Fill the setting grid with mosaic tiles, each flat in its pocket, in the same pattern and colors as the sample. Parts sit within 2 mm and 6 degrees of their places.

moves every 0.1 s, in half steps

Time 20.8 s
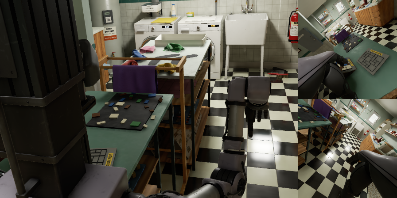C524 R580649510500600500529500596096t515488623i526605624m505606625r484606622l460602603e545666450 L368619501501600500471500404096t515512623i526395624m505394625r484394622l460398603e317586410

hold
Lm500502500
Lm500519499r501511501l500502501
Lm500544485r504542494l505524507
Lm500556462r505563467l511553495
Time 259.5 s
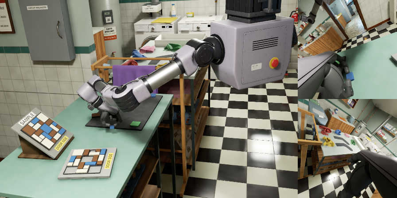C524 R637600756500600500462500593096t515488623i526605624m505606625r484606622l460602603e647616687 L439688602500600500402500479008t515472609i522443610m505456567r488458559l473461554e465625540

L478502451506504500500
L467500425510504500500t500496499i500503499
L460500414512506499500t500499501i500500501m500501508r500502507l500501506
L456498408512506499500t500496501i500503501
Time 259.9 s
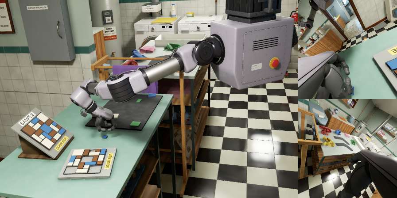C524 R637600756500600500462500592096t515488623i526605624m505606625r484606622l460602603e647616687 L432688587500600507402501482001t516467607i521447608m505456568r488459561l473461555e462610533

L456500406514506499500t500495501i500503501m500500506l500501505
L456504406514506499500t500494500
L467508429510506500500t500495500i500502500
L487506467t500495500
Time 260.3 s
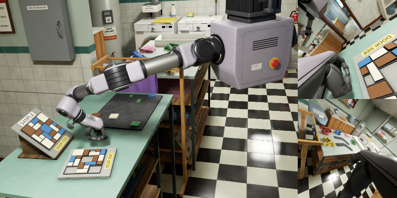C524 R637600756500600500462500592096t515488623i526605624m505606625r484606622l460602603e647616687 L424689569501599517401503486000t516462608i521450609m505457574r489460566l473462560e460601533

hold
Lt500498500
L500500500500500500500t500498498i500503498m500500499r500500499l500500499
Lt500498498m500500497r500500497l500500497
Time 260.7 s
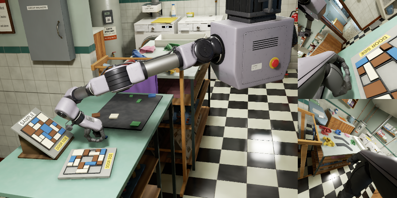C524 R637600756500600500462500593096t515488623i526605624m505606625r484606622l460602603e647616687 L423689568501599517401503487000t516460609i521449610m505457574r489460566l473462560e460602532

hold
Li500503499m500500497r500500497
Lm500500497r500499498l500499498
Lr500499498
Lm500500498r500499498
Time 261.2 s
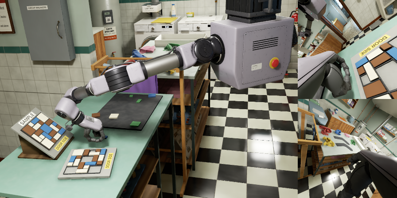C524 R637600756500600500462500593096t515488623i526605624m505606625r484606622l460602603e647616687 L423689568501599517401503486000t515461608i521450610m505456569r489459562l473461556e461602532

L502500508500502500500t501499499i500501499
L505500528502506500500t500505501i501493500m500500502r500500501l500501501
L510498552504512500500t500514501i501484501m500500505r500501504l500501503
L515494571504518500500t500518500i502481500m500500506r500501505l500501504
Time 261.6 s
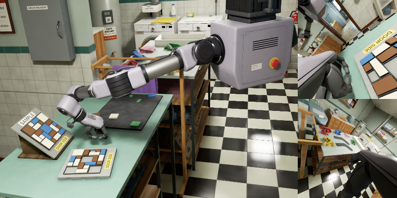C524 R637600756500600500462500593096t515488623i526605624m505606625r484606622l460602603e647616687 L425689576502598519400504493005t515469609i522440610m505457572r489460563l473462557e461607533

L516498583504522500500t500514500i501483500
L516512587506522500500t500508501
L515524581506520500500t500503500
L513530562504516500500
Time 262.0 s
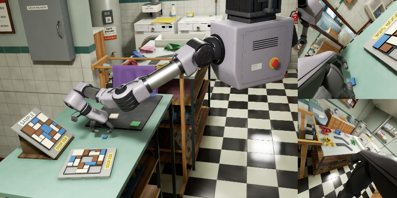C524 R637600756500600500462500593096t515488623i526605624m505606625r484606622l460602603e647616687 L429691594506597522401505509023t515480609i523427610m505457575r489460566l473462560e465626543

L508528540502510502500
L503520518
L500512504
hold
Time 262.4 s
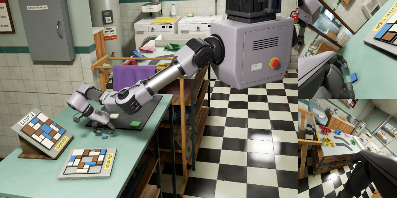C524 R637600756500600500462500592096t515488623i526605624m505606625r484606622l460602603e647616687 L429695598506597522401504512023t515480609i523427610m505457575r489460566l473462560e467632550

L500502500
hold
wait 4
L502512500490500502500t500496500i500503500
L504522500484500503500t500494500i499505500
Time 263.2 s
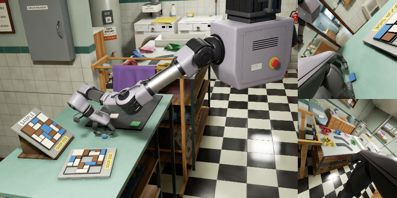C524 R637600756500600500462500593096t515488623i526605624m505606625r484606622l460602603e647616687 L429696597505598520401503512022t515479609i523428610m505457575r489460566l473462560e467634551

L506524502488500503500t500495500
L502518502i499505500
L500510500i499505500
Li499505500
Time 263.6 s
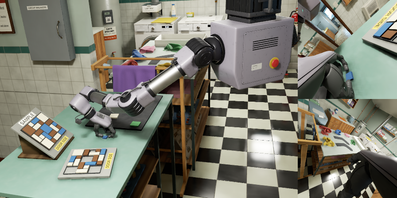C524 R637600756500600500462500593096t515488623i526605624m505606625r484606622l460602603e647616687 L430700598504599515401503512013t515474609i523435610m505457575r489460566l473462560e469637554

Lt500498500i500505500
Lt500497500i500505500
Lt500496500i500505500
Lt500496500i500505500
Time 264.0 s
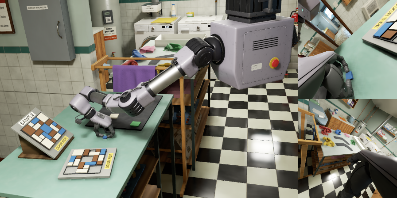C524 R637600756500600500462500592096t515488623i526605624m505606625r484606622l460602603e647616687 L430700598504599515401503512009t515472609i522440610m505457575r489460566l473462560e469637554

Lt500499499i500501499m500500499
Lt501497498i500503497m500500498r500500498l500500498
Lt501494497i500506496m500500497r500500497
Lm500500497l500500497
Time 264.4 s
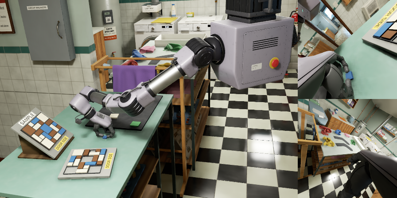C524 R637600756500600500462500593096t515488623i526605624m505606625r484606622l460602603e647616687 L430700598504599515401503512008t515471608i522441609m505456572r489460564l473462558e469637554

Lt501493498i500507497m500500497r500500497
Lm500500497r500500497l500500498
Lm500500497l500500498
L500492500m500500497r500500497l500500498
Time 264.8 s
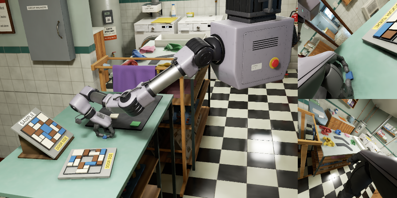C524 R637600756500600500462500593096t515488623i526605624m505606625r484606622l460602603e647616687 L430700598504599515401503512008t515471608i522441609m505456569r489460560l473462555e469637554

L500480498
L495464480496496500500m500500497r500499497l500499498
L488456458492492500500
L481454437490488500500m500500497r500499498l500499498
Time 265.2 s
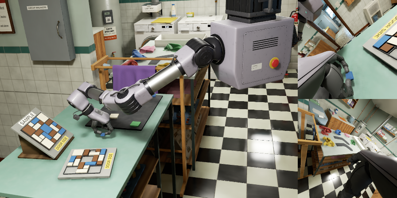C524 R637600756500600500462500592096t515488623i526605624m505606625r484606622l460602603e647616687 L428692591503599511400502508008t515471609i522441609m505456565r488459557l473462553e466631548

L479460425488486503500
L479476419486484503500
L478494417486484501500m500499499r500498499l500499499
L479510421486484501500
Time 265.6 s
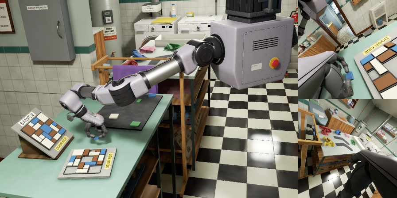C524 R637600756500600500462500592096t515488623i526605624m505606625r484606622l460602603e647616687 L423689574501600501400501496008t515472609i522441609m505456563r488458556l472461552e463617537

L479518423486484503500
L483516437490488502500
L488512454492492502500
L493510478
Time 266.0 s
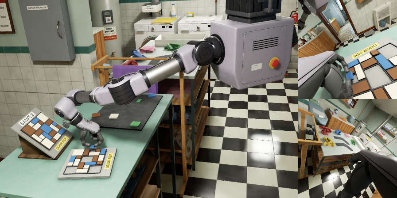C524 R637600756500600500462500593096t515488623i526605624m505606625r484606622l460602603e647616687 L420692561500600494401499488008t515472609i522441609m505455563r488457556l472460551e463615535

L498512492
hold
L500502502
hold
